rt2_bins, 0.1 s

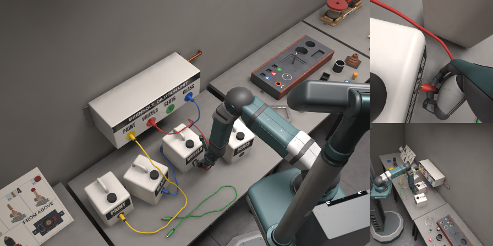R 469 258 40, 18 70 -69, 13 -72 -69, 2, tips 16 34 107, 18 59 108, 7 45 63. Base. Camera -317 564 1469, 58 -18 -79, -30 -95 0

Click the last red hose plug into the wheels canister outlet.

0 121 125 127 128 128 128 255 128 128 128 128 128 128 128 128 128 128 128 128
